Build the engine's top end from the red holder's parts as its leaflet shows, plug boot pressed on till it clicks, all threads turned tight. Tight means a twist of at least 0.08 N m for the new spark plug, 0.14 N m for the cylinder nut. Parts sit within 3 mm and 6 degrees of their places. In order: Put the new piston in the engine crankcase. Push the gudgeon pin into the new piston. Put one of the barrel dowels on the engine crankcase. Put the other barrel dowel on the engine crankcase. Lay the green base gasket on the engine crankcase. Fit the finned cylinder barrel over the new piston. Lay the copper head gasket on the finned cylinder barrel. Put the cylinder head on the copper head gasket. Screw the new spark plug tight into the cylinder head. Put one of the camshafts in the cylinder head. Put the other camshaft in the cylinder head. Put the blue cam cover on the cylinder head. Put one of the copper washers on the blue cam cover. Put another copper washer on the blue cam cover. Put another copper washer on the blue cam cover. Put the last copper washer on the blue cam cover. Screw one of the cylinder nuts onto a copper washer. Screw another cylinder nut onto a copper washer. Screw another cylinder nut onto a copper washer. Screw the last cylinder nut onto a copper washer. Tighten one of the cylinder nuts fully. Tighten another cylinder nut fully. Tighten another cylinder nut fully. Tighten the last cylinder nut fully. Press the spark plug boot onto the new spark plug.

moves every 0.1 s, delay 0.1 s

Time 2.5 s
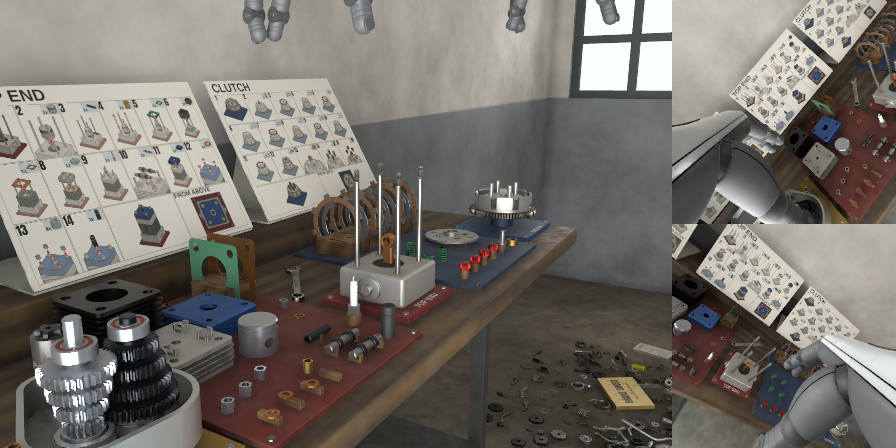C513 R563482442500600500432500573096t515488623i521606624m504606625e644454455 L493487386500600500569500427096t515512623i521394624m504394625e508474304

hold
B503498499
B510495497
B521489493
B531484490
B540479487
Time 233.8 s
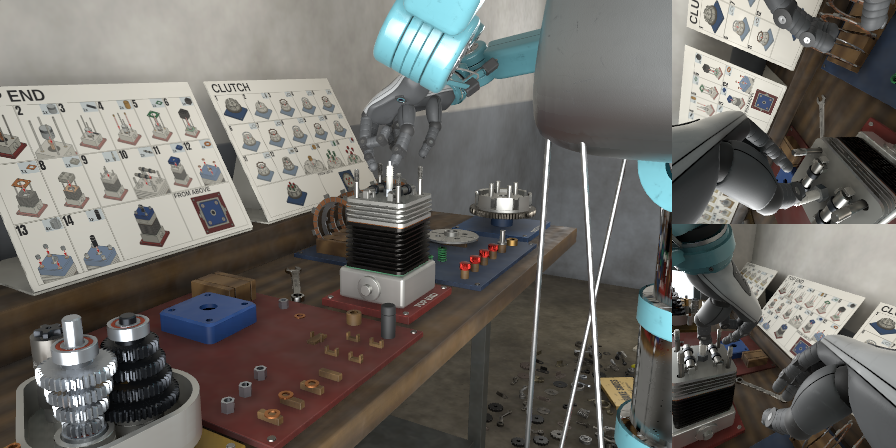C513 R531529524486586451402481495021t515529625i521565625m504565625e610476505 L515530489486587453585486450010t516470624i515435626m507457572e523488429

Lt498549494i500447489m497458542
Lt500555484i503450485m499422534
Lt499542480i504465483m502428516
Lt500522486i504483489m499449495
Lt501509492m499479492
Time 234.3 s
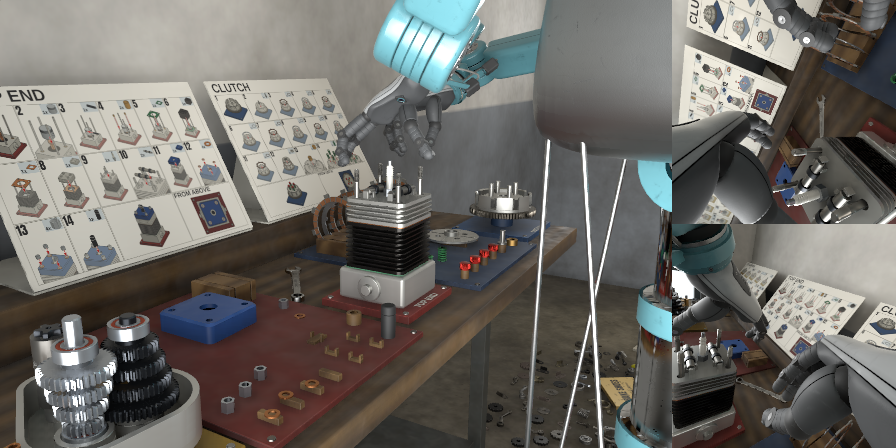C513 R531529524486586451402481495021t515529625i521565625m504565625e610476504 L515530489486587453585486450096t514533609i520373609m506379612e523488429

Lt501503497
L498500499t501498502i500502502m499501502
L490498494502500500500t500491507i500508507m500509508
L480496489504500499500t500488509i500511509m500511509
L470495483505500498500t500489508i500512509m500511508
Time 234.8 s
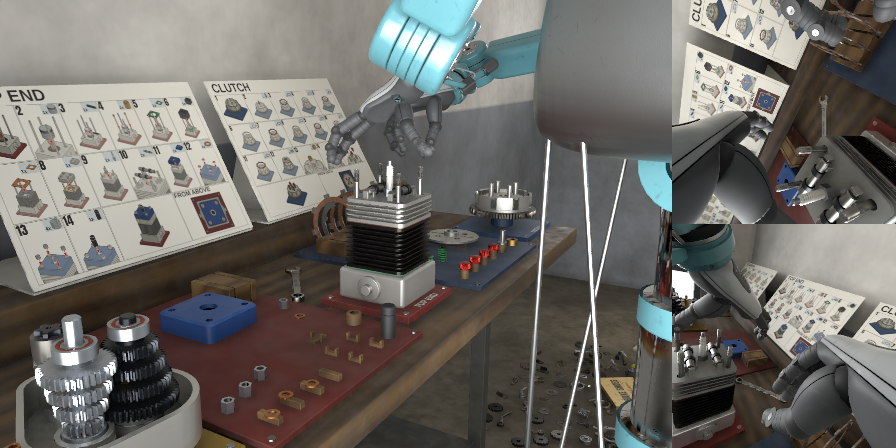C513 R531529524486586451402481495021t515529625i521565625m504565625e610476505 L511530487487589456585487449096t515529613i521377613m504378615e519489425

L463495480507500498500t500493505i500505504m500505504
L459498477508500498500t500497502i500501500m500499500
L458502476508500497500t500503498i500502501m500501500
L459511476508500497500t500507495m500502501e475501458
L460519477509500498500t500501499
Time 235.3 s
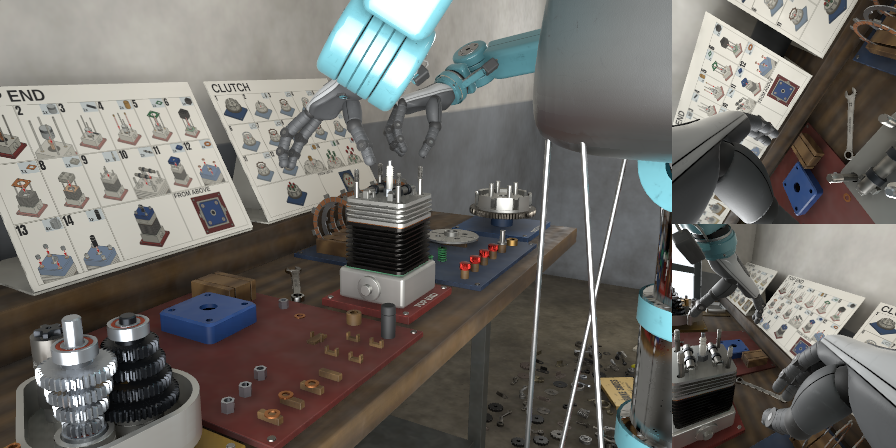C513 R531529524486586451402481495021t515529625i521565625m504565625e610476505 L490531475491595469585490448096t515525616i521384618m504383619e505492405

L463527479509500498500t500496502i500499500m500499500
L466531481508500498500t500493503i500503501m500501500
L468533481508500498500t500499500i500501501
L468534481509500498500t500500501m500501501
L468534481509500497500t500497502i500502501m500501501
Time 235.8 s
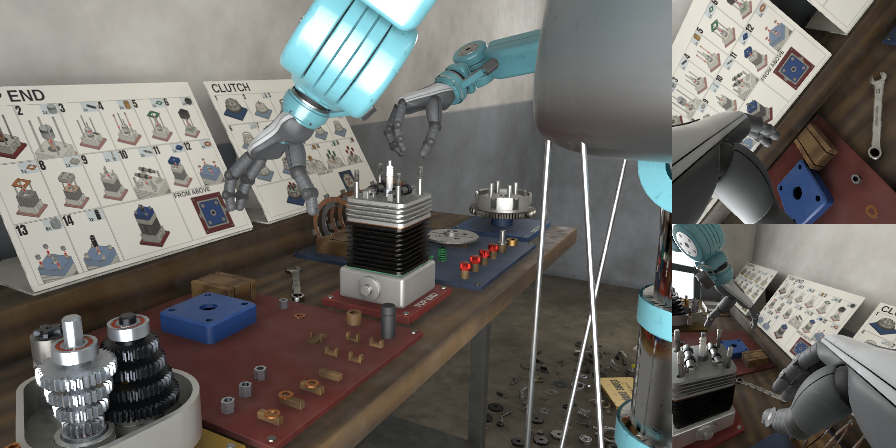C513 R531529524486586451402481495021t515529625i521565625m504565625e611476505 L472547465495599484584495446096t515522617i521386619m504385620e500492386

L468533482509500497500t500501501i500499500m500500501
L470531483508500498500t501500500
L474527485507500499500t500501499
L479521488506500499500
L484517490504500499500
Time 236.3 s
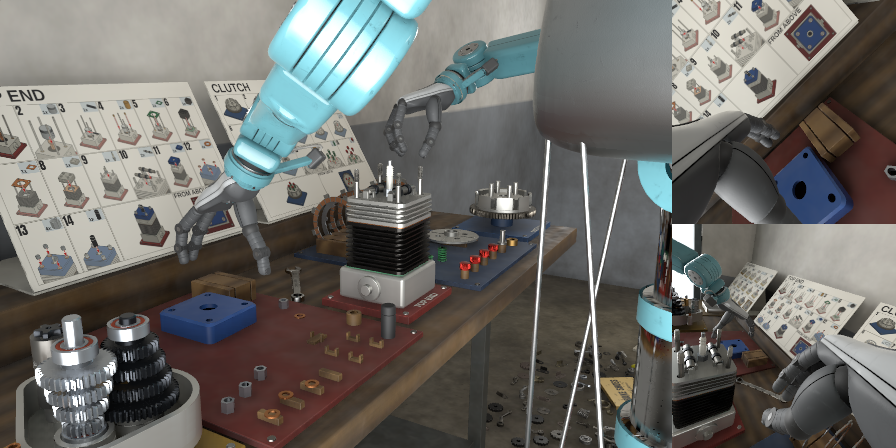C513 R531529524486586451402481495021t515529625i521565625m504565625e611476505 L457563457500600498584499446096t516521618i521385619m504385620e499490378

L491509495502500499500i500501500
L497502499501500500500
hold
hold
L500509500
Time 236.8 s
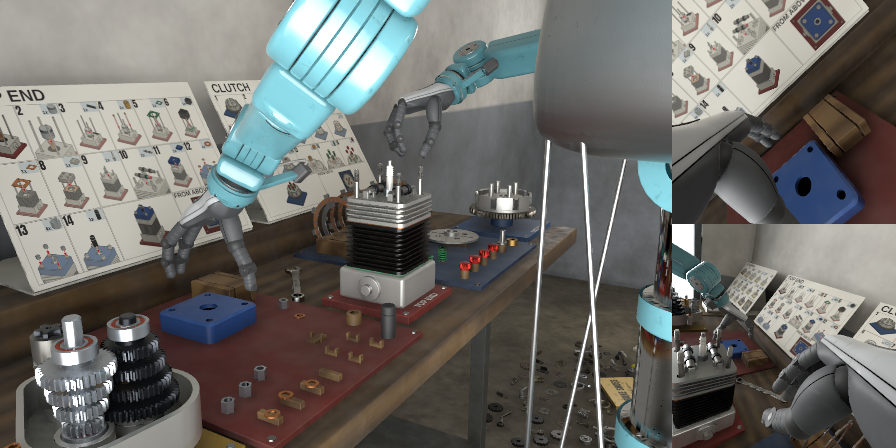C513 R531529524486586451402481495021t515529625i521565625m504565625e611476505 L454565455500600500584500446096t515521618i521386619m504385620e499490378

L500518500e503503508
L501522501e504504511
L500522500
L500519500
L500514500
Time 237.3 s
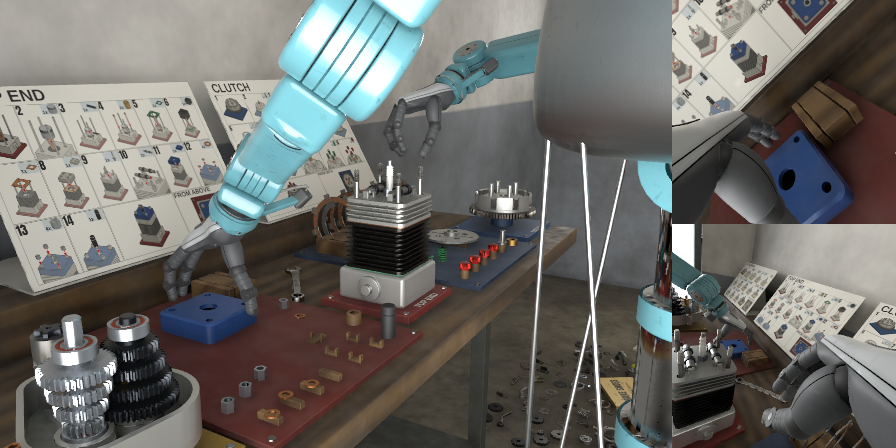C513 R531529524486586451402481495021t515529625i521565625m504565625e611476505 L454575455500600500584500446096t515521618i521386619m504385620e501493384

L501508500
hold
L500500500
hold
Lt499504500m500510505
Lt499497503m500523505
Lt500489506m500525504
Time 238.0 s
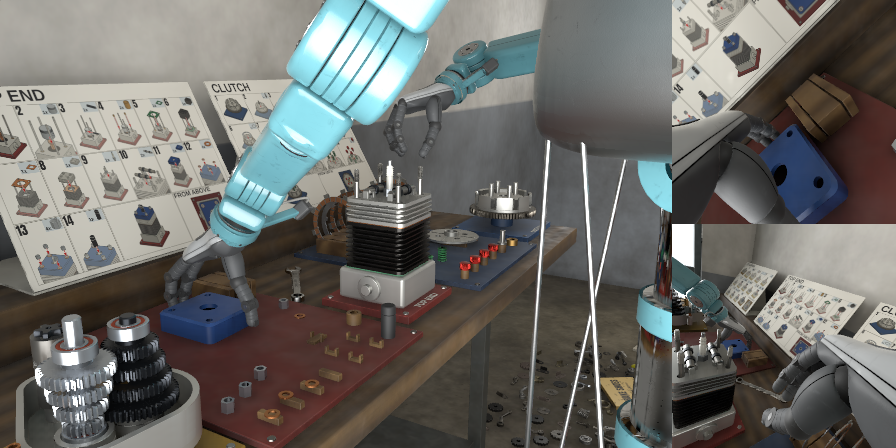C513 R531529524486586451402481495021t515529625i521565625m504565625e611476505 L455578455500600500584500446096t515522619i521386619m504389623e502493385

Lt503477505m500513502
Lt505470505m500491500
Lt506455504m500505500
Lt505451499m500520500
Lt503454497
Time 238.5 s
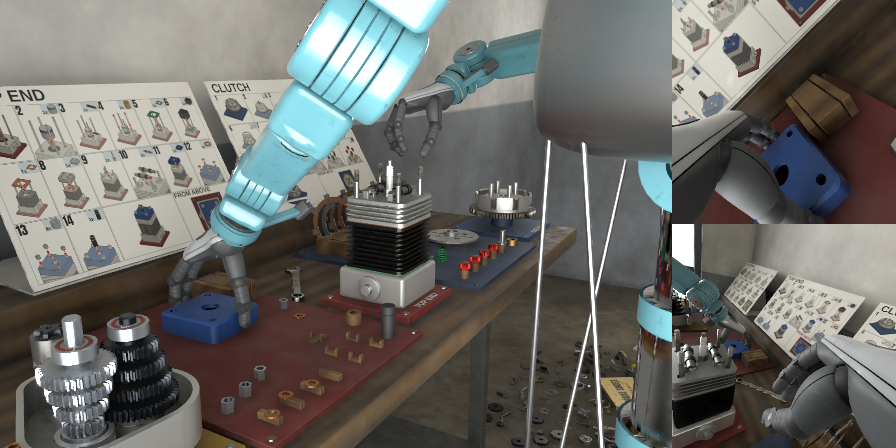C513 R531529524486586451402481495021t515529625i521565625m504565625e611476504 L455577455500600500584500446094t520498625i521386619m503392625e502493385

Lt501455496
Lt499455495
Lt498453494m502529501
Lt498454493
hold
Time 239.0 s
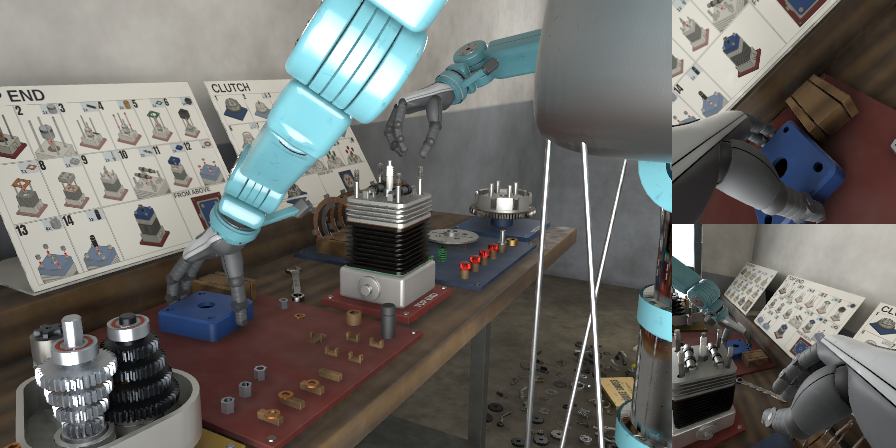C513 R531529524486586451402481495021t515529625i521565625m504565625e611476505 L455577455501600499584499446092t523492627i521382617m502387624e502493385

L499500500
L498490500
L498478500
L499464501
L502455501
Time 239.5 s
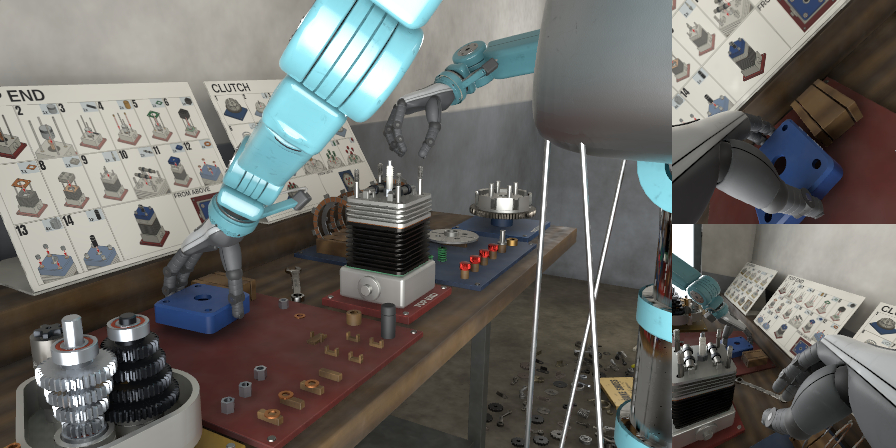C513 R531529524486586451402482495021t515529625i521565625m504565625e611476505 L454571455500600499584499446092t523489628i521380616m502385623e500491380

L506451503500502500500
L511452504500506500500e485484482
L519454508500515500500e482480483
L526458511500524500500e481478485
L531462513500528499500e482478489
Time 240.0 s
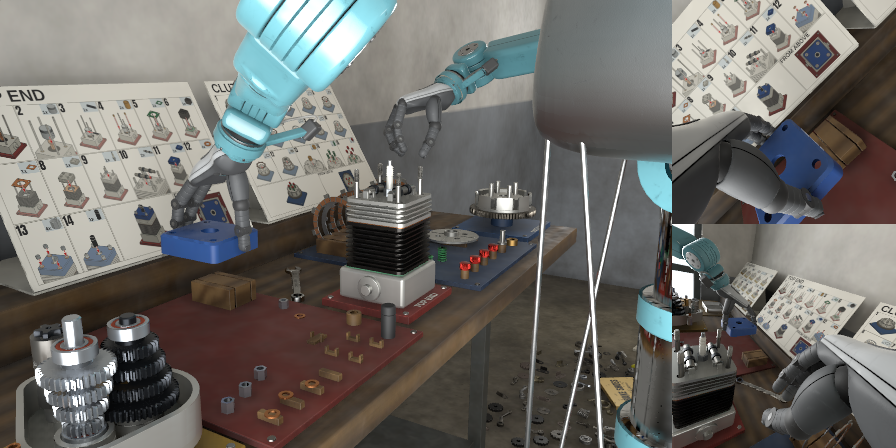C513 R531529524486586451402481495021t515529625i521565625m504565625e611476505 L461546458500600499575500434092t523489628i521380616m501385623e491482370

L533463514500528499500e484479494
L535464514501528500500e485481498
L535464514501528500500
L535465514500528499500
L535466515500528499500
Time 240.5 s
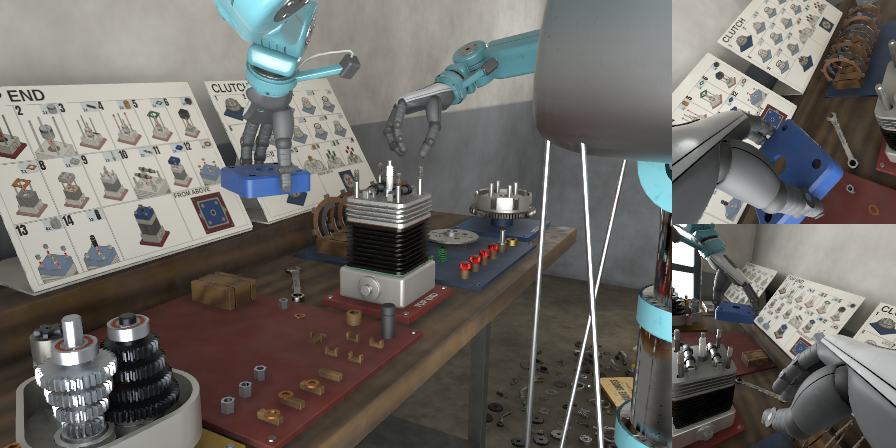C513 R531529524486586451402481495021t515529625i521565625m504565625e611476505 L479527465500600500532500405092t523489628i521380616m501385623e484473370

L538471516500529500500
L541479517500530500500
L544491518501531499500
L544502518501530499500
L541508517500526499500
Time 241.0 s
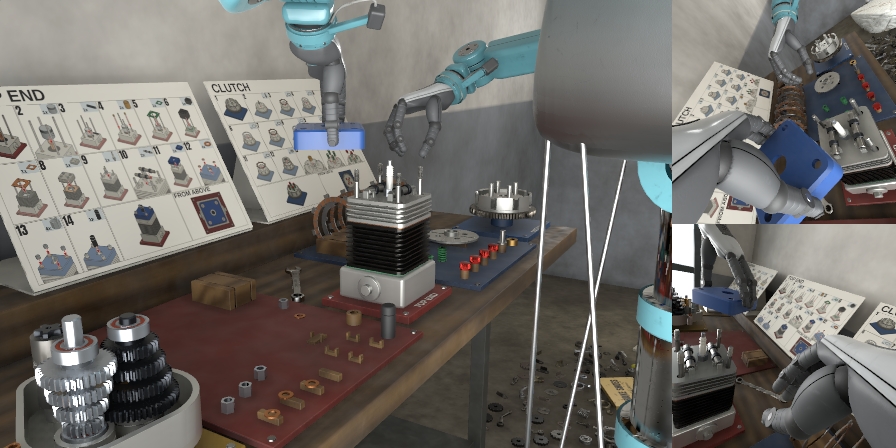C513 R531529524486586451402482495021t515529625i521565625m504565625e611476505 L501518473500600500477500403092t523489628i521380616m501385623e482473381

L536510514500522500500
L529509511501518500500
L522507508501514499500
L512503504500508499500
L503500501500502500500
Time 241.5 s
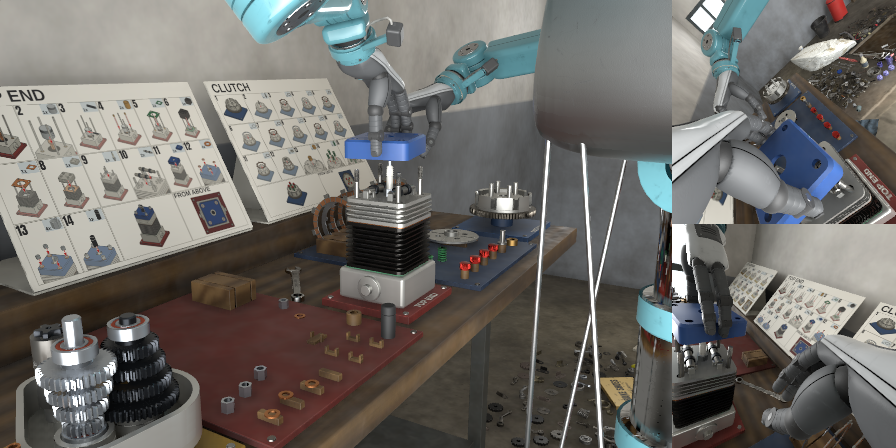C513 R531529524486586451402482495021t515529625i521565625m504565625e611476505 L517523480500600500445500416092t523489628i521380616m501385623e485477392

hold
hold
hold
L500499500500501500500
L498499500499505501500
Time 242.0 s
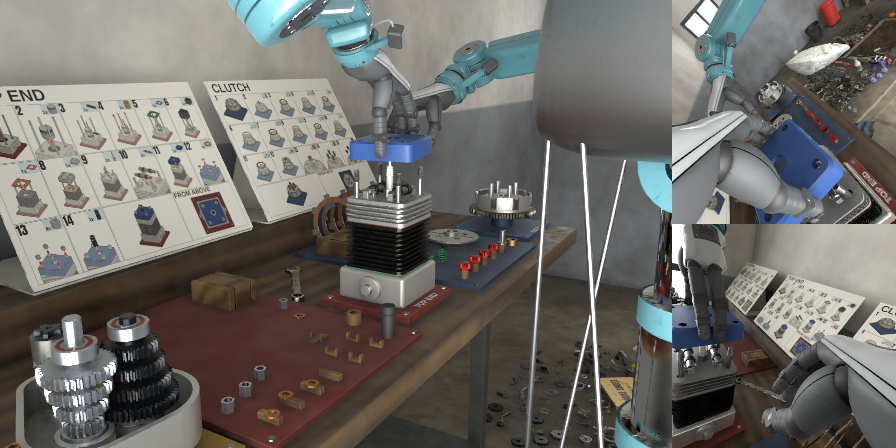C513 R531529524486586451402481495021t515529625i521565625m504565625e611476505 L517523480500600500444500417092t523489628i521380616m501385623e485477392

L497500500499510501500
L497501500499509501500
L498502499499505501500
L499504499
L500504500500501500500
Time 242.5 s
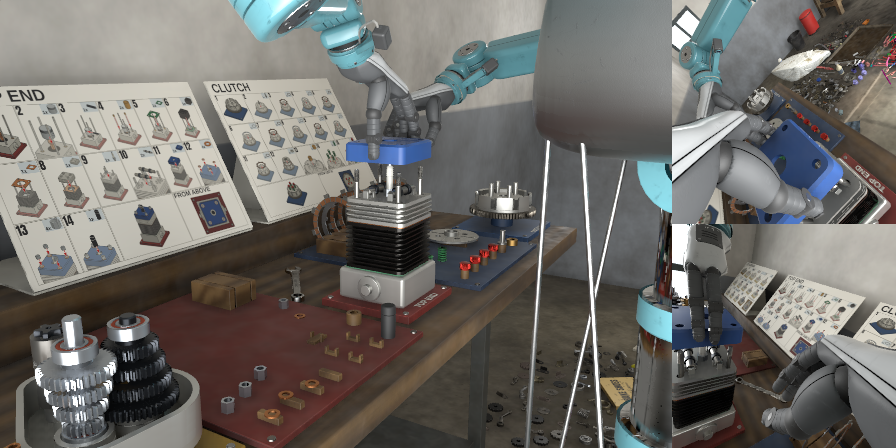C513 R531529524486586451402481495021t515529625i521565625m504565625e611476505 L515524479498600498435497424092t523489628i521380616m501385623e485476394

L500504500
L500504500
L500504500
L500504500
L501504500
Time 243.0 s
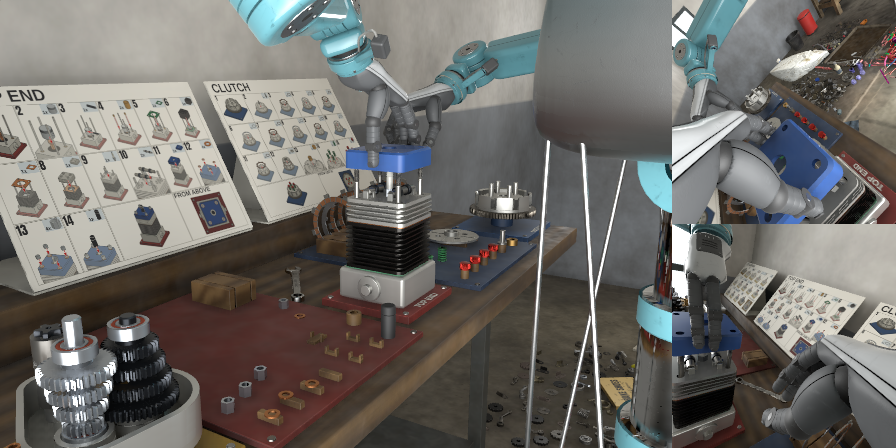C513 R531529524486586451402481495021t515529625i521565625m504565625e611476505 L515527479498600498435497424092t523489628i521380616m501385623e485477394

L501504500
hold
hold
hold
L500505500
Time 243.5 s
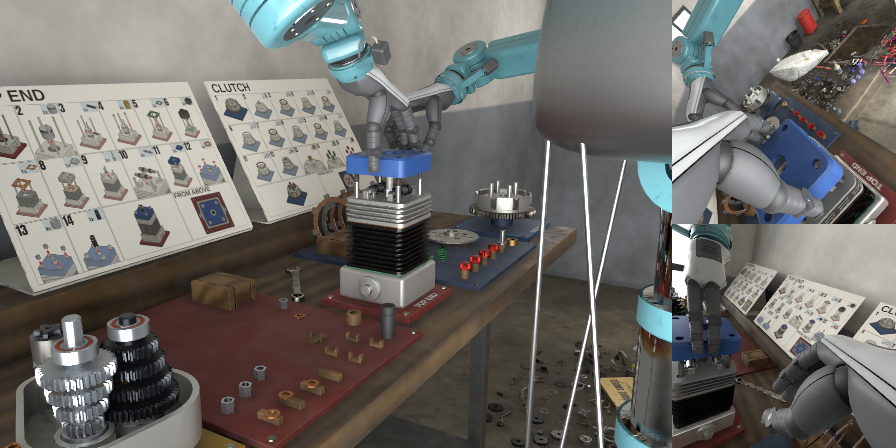C513 R531529524486586451402481495021t515529625i521565625m504565625e611476505 L515528479498600498435497424092t523489628i521380616m501385623e486477394

L500512500
L500517500
L500517500
L500514500
L500509500
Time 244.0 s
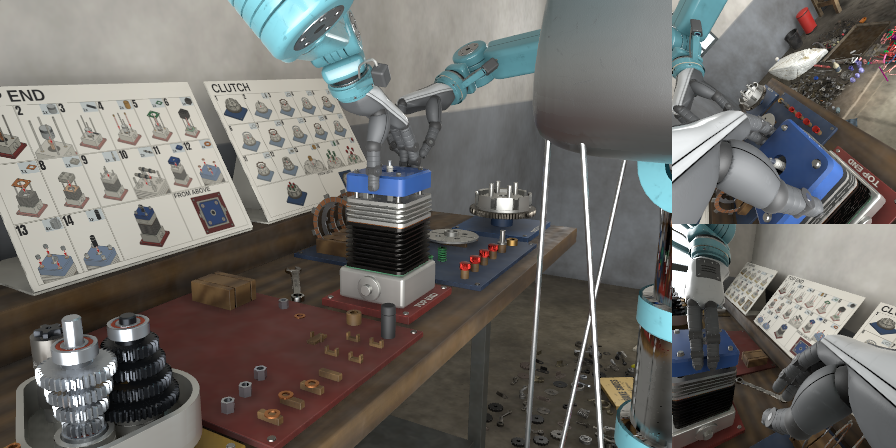C513 R531529524486586451402481495021t515529625i521565625m504565625e611476505 L515536479498600497435497424092t523489628i521380616m501385623e488480394

L500505499
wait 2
L500500500t498468496i500505502m502525503
L500499500t499489500i500502501m501509502
Lt500501500i500499500m500499500
L500496500i500499499m500499499
L500486500t500502500i500498499m500499499
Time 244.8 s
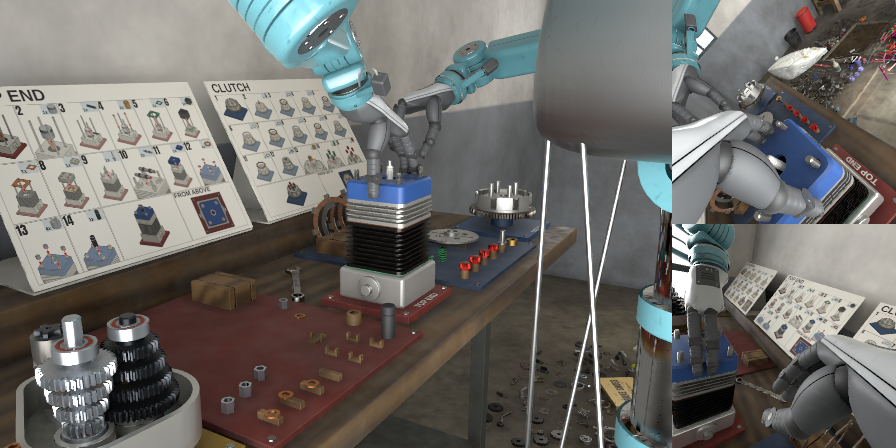C513 R531529524486586451402481495021t515529625i521565625m504565625e611476505 L515537479498600497435497424096t523491627i520378615m501383623e488480394

L500478500t500501500i500498498m500499498
L500484500t499507499i500495496m500496497
Lt497521494i500493492m502494493
L500500500t495532488i501493493m502490490
Lt496532485i501496495m502492491
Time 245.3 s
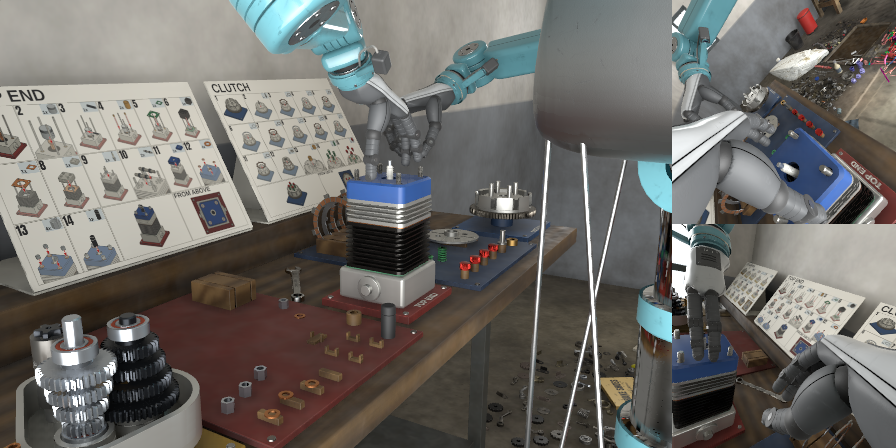C513 R531529524486586451402481495021t515529625i521565625m504565625e611476505 L515531479498600498435497424096t522504625i520372610m502378617e486478394

Lt494522488m501496495
Lt496510493
Lt497502498i499503503m500508503
Lt501494504i497511510m500538506
Lt502487509i495519515m501570488
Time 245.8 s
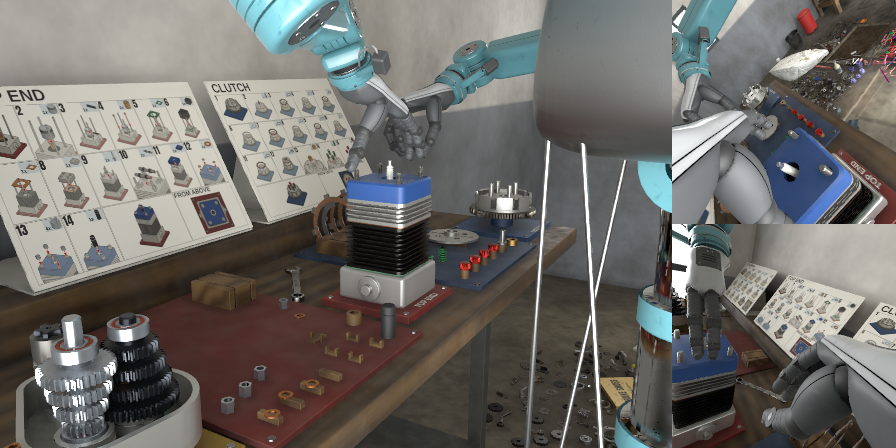C513 R531529524486586451402481495021t515529625i521565625m504565625e611476505 L515531479498600498435497424096t515531612i521371608m504377612e486478394

Lt498483511i495521514m502570469
Lt500487508m502545463
hold
Lt500497501m501505490
Lm501502494
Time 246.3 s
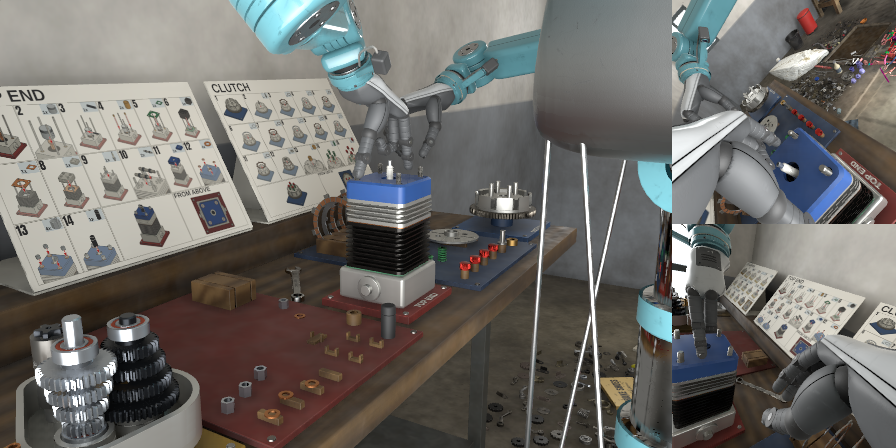C513 R531529524486586451402481495021t515529625i521565625m504565625e611476505 L515531479498600498435497424074t516513623i515393623m506455580e486478394

L499498499t499496501i500503501m500501495
L493491497500498500500t500491502i500508502
L487483493500496500500t500486502i500511502
L479478489500494500500t500487501i500513500
L473477485500493499500i500512494
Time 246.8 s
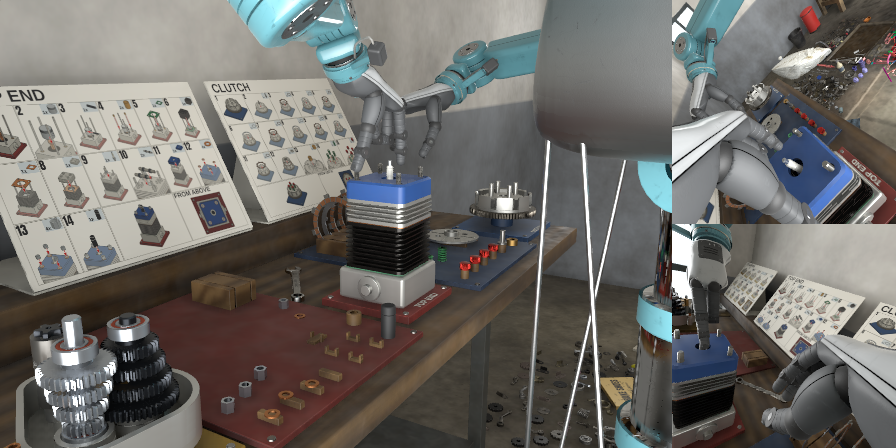C513 R531529524486586451402481495021t515529625i521565625m504565625e611476505 L512526477498600498438497422059t515503625i515403626m506456574e483475390

L466489481500492499500i500511489
L462505479500491500500t500500497i501512483
L463520480501491500500t500496493i501511487
L466529482501491500500t500491486i501510493
L471536484500492500500t500489484i501510499
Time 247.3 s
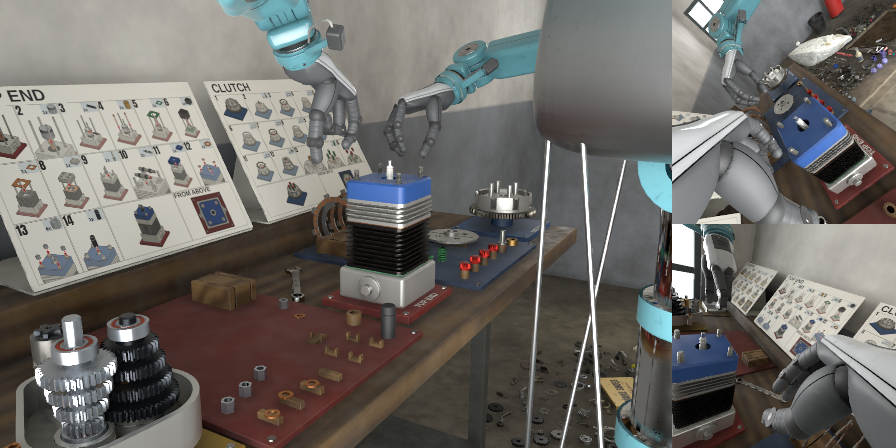C513 R531529524486586451402481495021t515529625i521565625m504565625e611476505 L493527467500600498451498413039t516493622i516424608m506456574e481470377

L476540487500492500500t500489487i501511500
L484544491501492500500t501490494i501505500
L490547495501492500500t501491498i500505500
L496549498500492500500t501489499i500503500
L499549499500492501500e514518510
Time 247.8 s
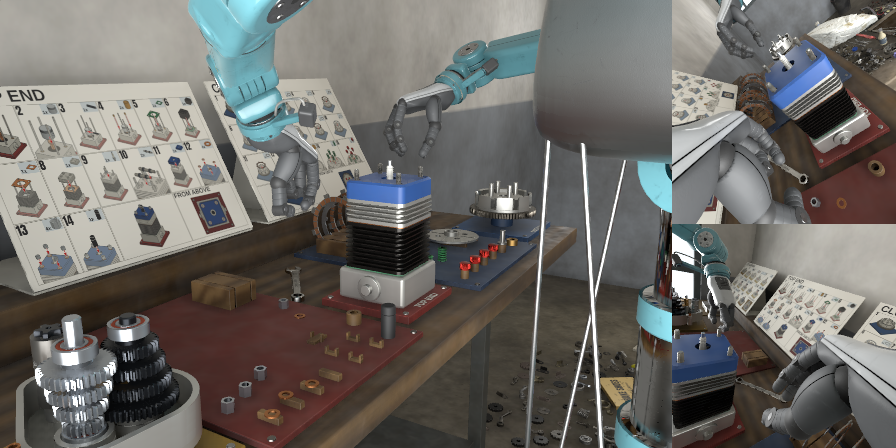C513 R531529524486586451402481495021t515529625i521565625m504565625e611476505 L483550462501600499464499407017t517477607i517434608m506456574e487478376

L500545500501493501500t500501499i501505498
L501540500501494500500t501493497i503512494m500500498
L501532500500495500500t501500500i500499500m500500501
L500523500500496501500t501498501i499496502
L500513500t500500501
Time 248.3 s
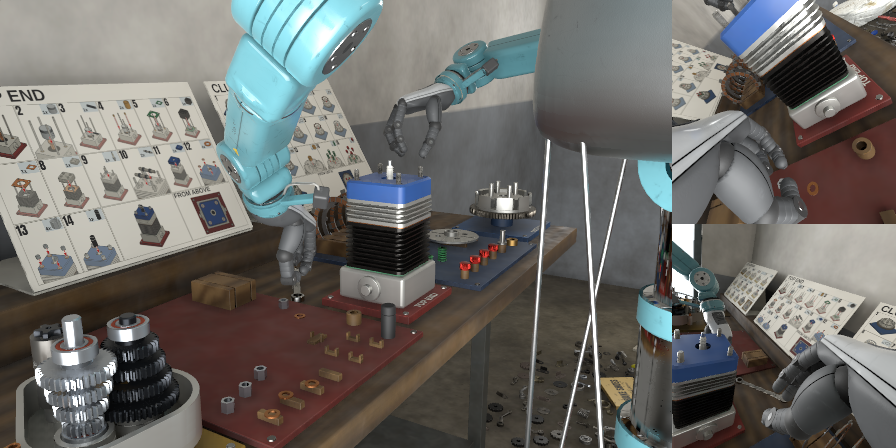C513 R531529524486586451402482495021t515529625i521565625m504565625e610476504 L484571462501600500475500403006t518470605i519441606m506456574e494486382

Li499498501
hold
hold
hold
L499511500
L499522500
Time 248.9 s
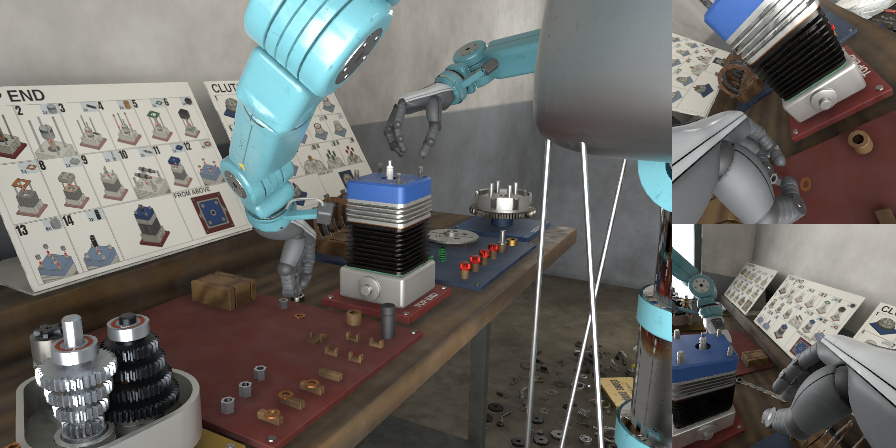C513 R531529524486586451402481495021t515529625i521565625m504565625e610476505 L483574462500600500476500403008t518469606i518437608m506456575e495488384

L500524500
L500519500
L500511500
hold
hold
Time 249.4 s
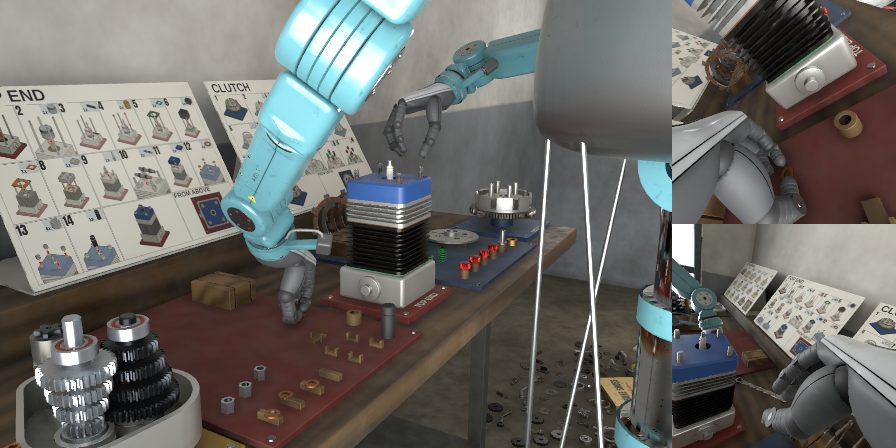C513 R531529524486586451402481495021t515529625i521565625m504565625e610476504 L483583462500600500476500403008t518469606i518437607m506456575e500491389

Lt500498500i500502500
Lt500495500i500504500
hold
L500501499i500504500
Lt500498500i500504500
Lt500502500i500501500m500500499
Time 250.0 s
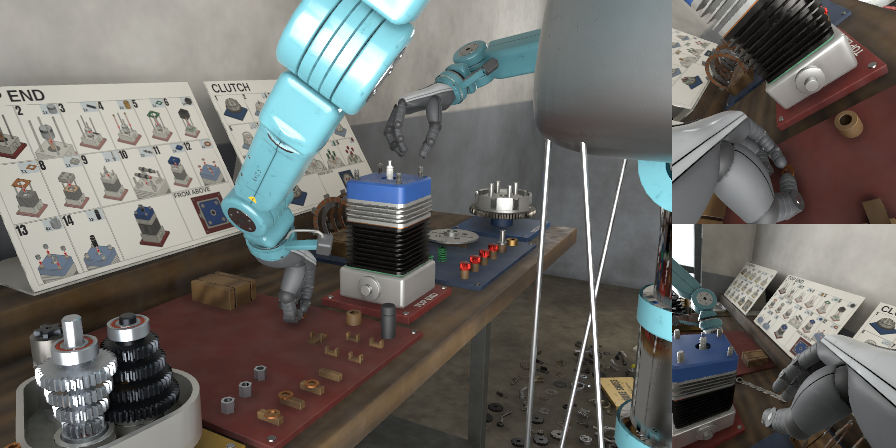C513 R531529524486586451402481495021t515529625i521565625m504565625e610476505 L483583462500600500477500403002t518465607i518440608m506457575e500491389

Lt500499498i500503498m500500498
Lt501497497i501504497m500500497
Lt501495498i501505498m500500497
Lm500500497
L500500500m500500497
Li501505498m500500497
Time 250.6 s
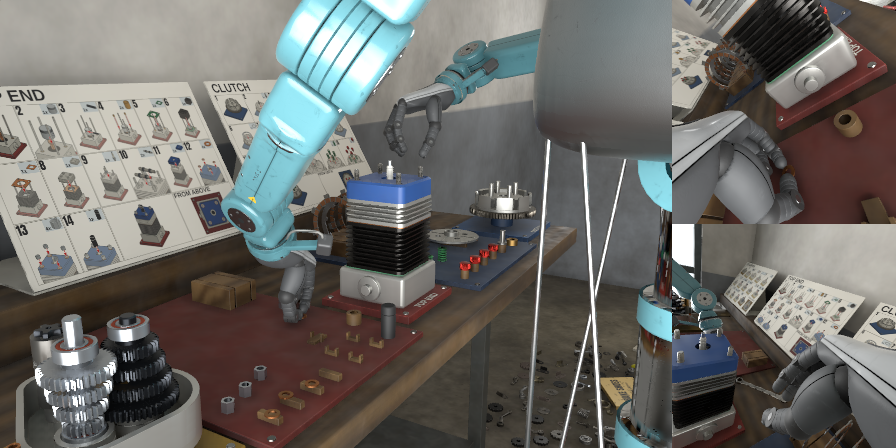C513 R531529524486586451402481495021t515529625i521565625m504565625e610476505 L483583462500600500477500403003t518466606i518441607m506457570e500491389

Lm500500497
L500499500m500500497
L500489500500498500500
L500475500500494500500t500494497m500500497
L500463500500490500500
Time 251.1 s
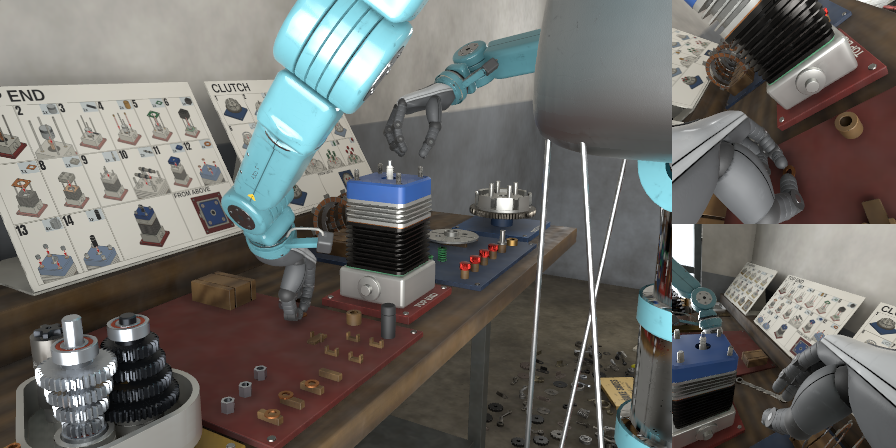C513 R531529524486586451402481495021t515529625i521565625m504565625e610476505 L483580462500600500479500402003t518466606i519441607m506456566e497489384

L501454500500486499500
L501449500500483499500m500499498
L502447501500482499500
L504448505500481499500
L508450511500481500500
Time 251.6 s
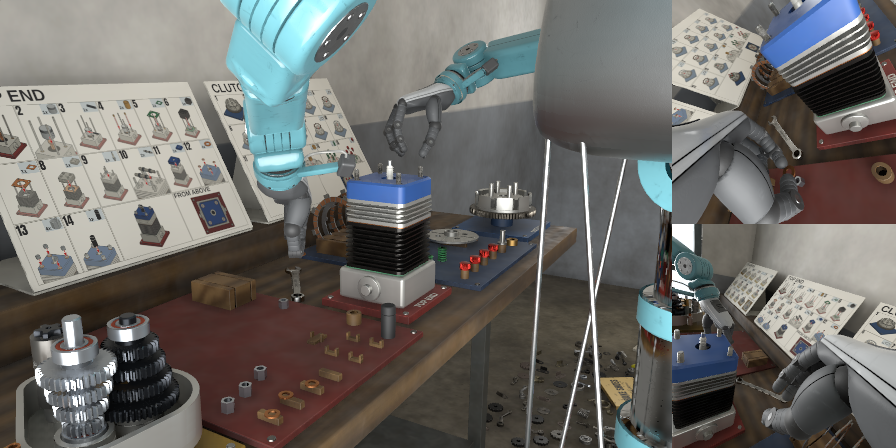C513 R531529524486586451402481495021t515529625i521565625m504565625e610476505 L484554462500600499507499400003t518466606i519441607m506456563e491482370

L516456518500481500500
L523463525500481500500
L527468531500481500500
L530471534500482500500
L532476534500482500500
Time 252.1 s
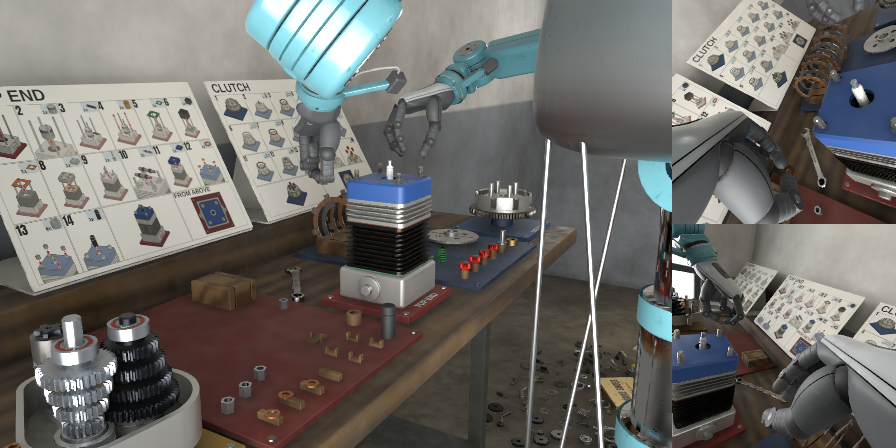C513 R531529524486586451402482495021t515529625i521565625m504565625e610476505 L495533474500600500541500409003t518466606i519441607m506455563e499491382

L533483534500482500500
L532494533500482500500
L529505531500483500500
L523512525500487501500
L517513517500491501500
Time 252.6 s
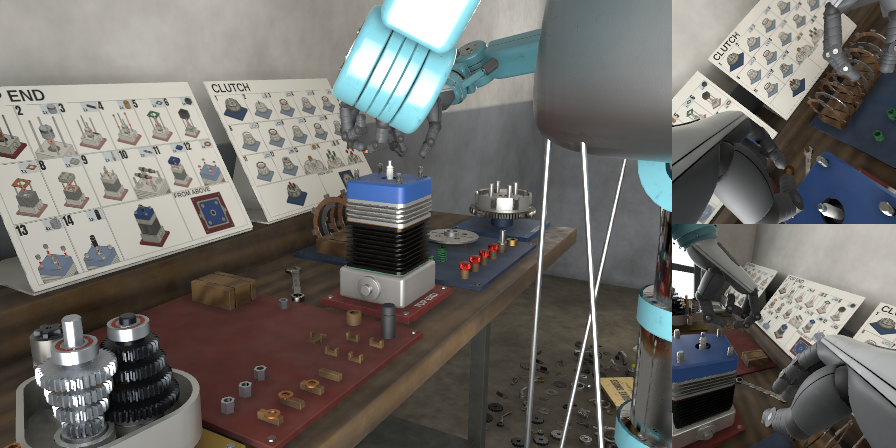C513 R531529524486586451402482495021t515529625i521565625m504565625e610476505 L511529492501600500568500427003t518466606i519441607m506455563e516498404

L509508509500495500500
hold
L500501500
hold
hold
hold
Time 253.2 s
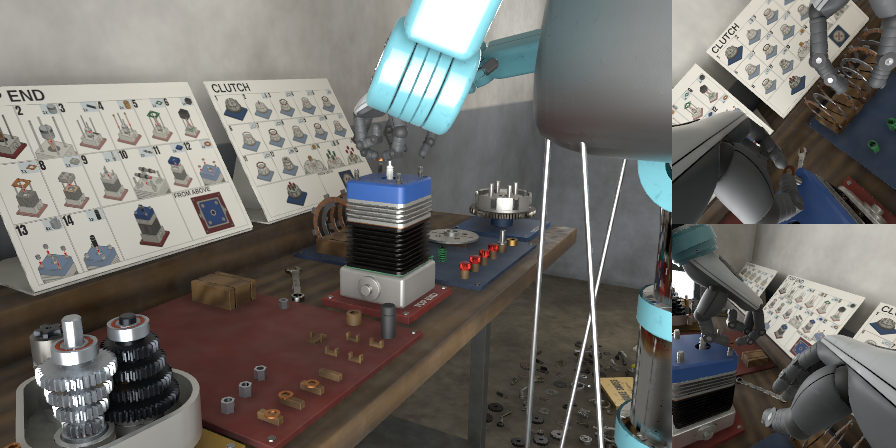C513 R531529524486586451402481495021t515529625i521565625m504565625e610476504 L514532495500600500573500431003t518466606i519441607m506455563e519498407

L499501499
L499502498
L499503498
L499504499
L500505500
L500505500
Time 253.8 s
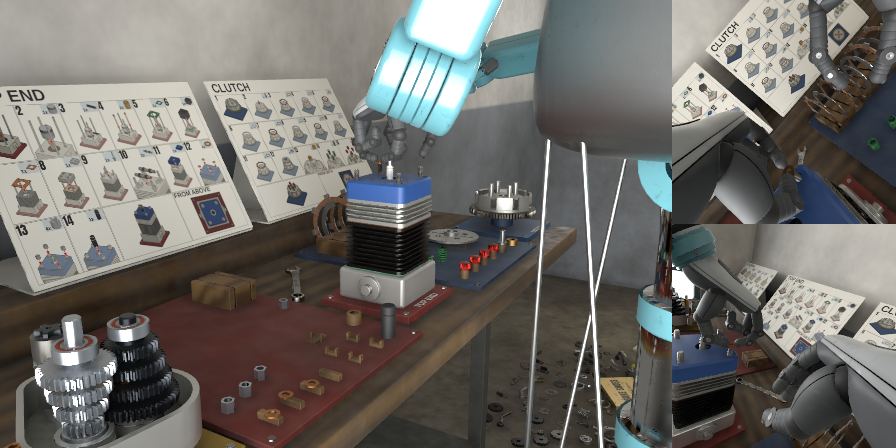C513 R531529524486586451402481495021t515529625i521565625m504565625e610476505 L514533494500600500572500431003t518466606i519441607m506455563e519498406

L500505500
L500505499
L500505500
L500505500
L500504500
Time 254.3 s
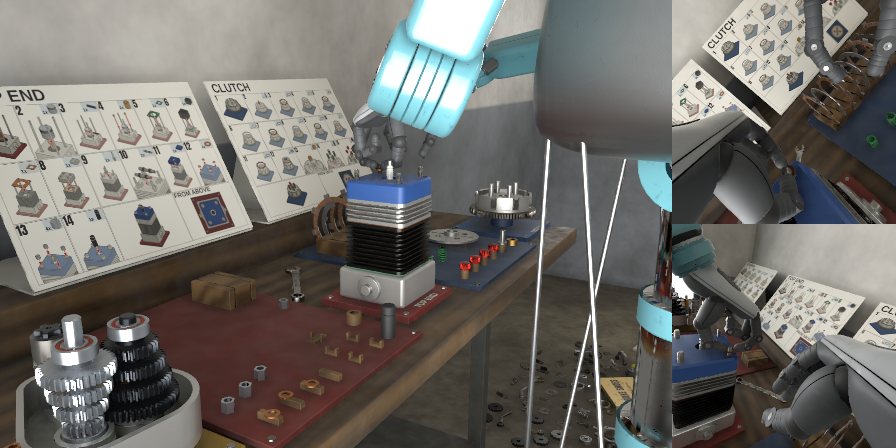C513 R531529524486586451402481495021t515529625i521565625m504565625e610476504 L514536494500600500572500431003t518466606i519441607m506455563e519499406

hold
hold
hold
Lt500497499i500503499
Lt501500500i500501500
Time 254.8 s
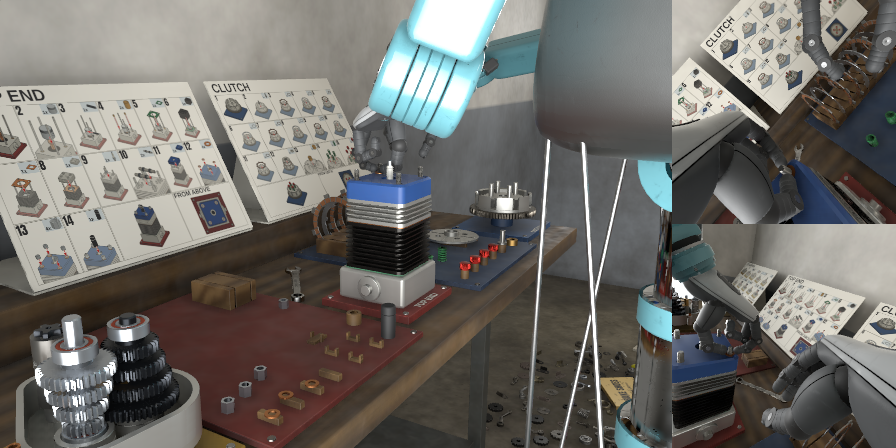C513 R531529524486586451402481495021t515529625i521565625m504565625e610476505 L514537494500600500572500431003t517466606i519441607m506455563e519499405

Lt500501500i500499500
Lt500502500i500498500
Lt500503501i500497500
Lt500503500i500496500m500501504
Li499497500m500502507
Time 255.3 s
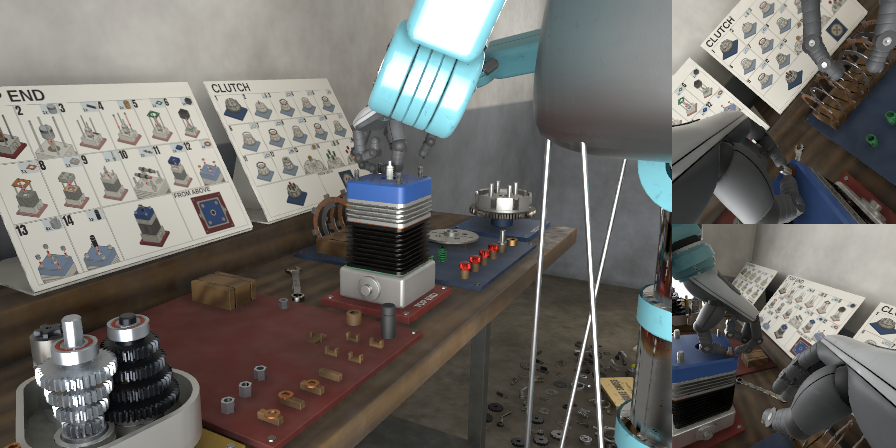C513 R531529524486586451402481495021t515529625i521565625m504565625e610476505 L514537494500600500572500431007t518469607i518438608m506456563e519499405

Lm500502507
Lm500500506
Lm500499505
L500493500m500500502
L500481500m500500502e491496505
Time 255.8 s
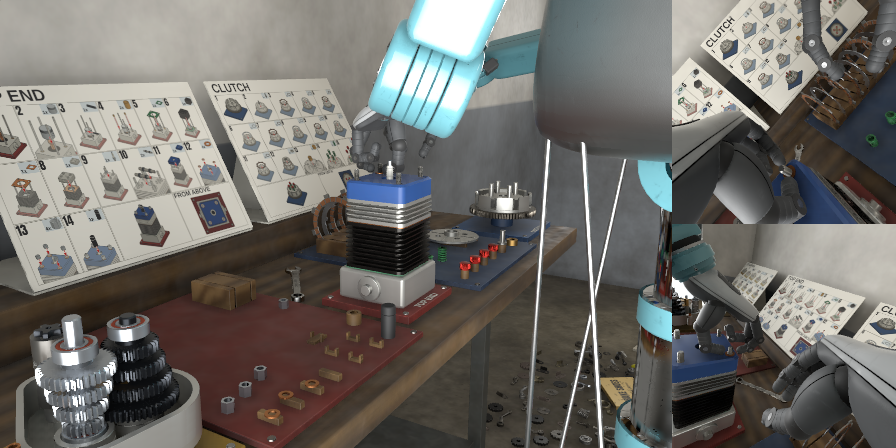C513 R531529524486586451402481495021t515529625i521565625m504565625e610476505 L514536494500600500572500431008t518470606i518436608m506457573e519499406

L498474491m500499501e486495498
L493476475
L489484461500499500500m500499501
L487496453m500500501
L486508452
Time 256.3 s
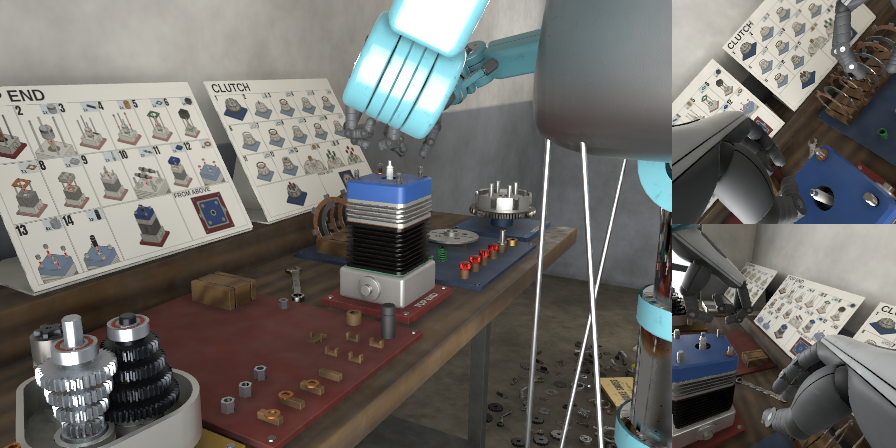C513 R531529524486586451402481495021t515529625i521565625m504565625e610476505 L510526480500600501573500432009t518470606i518436608m506456574e512498393

L487520455
L488527457499499500500
L488529457
L489528457e493486453
L488528457e492482455
